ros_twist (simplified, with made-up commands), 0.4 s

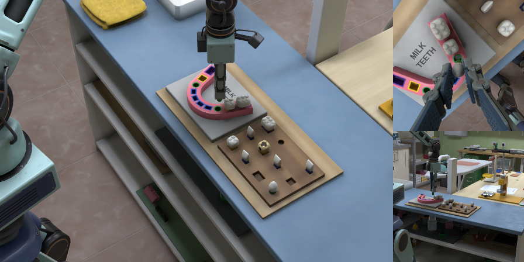R 563 -92 125, 1 0 -100, -69 -72 -1, 18. Base. Camera -233 -851 1239, 45 48 -76, 71 -70 -2

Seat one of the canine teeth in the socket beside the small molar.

twist: {linear: {x: -0.003, y: 0.008, z: -0.001}, angular: {x: -0.01, y: 0.00, z: 0.00}}
gripper: {position: 0.000}
cmd_vel: {linear: {x: 0.000, y: 0.000}, angular: {z: 0.000}}
